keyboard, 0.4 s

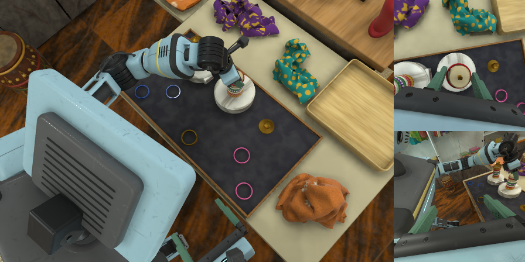R -54 648 -10, -57 40 72, 79 3 61, 110. L 56 845 445, 37 92 15, 36 0 -93, 57. Base. Camera 1004, -8 95 29, 100 9 0

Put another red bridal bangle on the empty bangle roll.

L> d1 f13 z15
